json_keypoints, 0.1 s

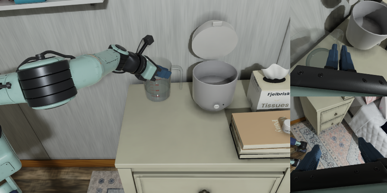R 346 -38 397, 11 74 -67, 87 25 42, 94. L 95 734 137, 14 78 -61, 98 -21 -6, 11. Camera 624 232 645, -61 46 -64, 66 75 -10
{"right": {"points": [332.9, -126.3, 476.7, 296.7, -51.8, 372.8, 396.2, -23.8, 420.7]}, "left": {"points": [78.2, 640.0, 210.2, 109.5, 730.6, 136.3, 79.6, 737.1, 138.0]}}

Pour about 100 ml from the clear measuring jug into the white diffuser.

{"right": {"points": [332.8, -126.4, 476.4, 296.6, -51.9, 372.5, 396.2, -23.9, 420.4]}, "left": {"points": [55.3, 634.1, 209.5, 100.5, 718.5, 136.5, 82.1, 727.0, 137.7]}}
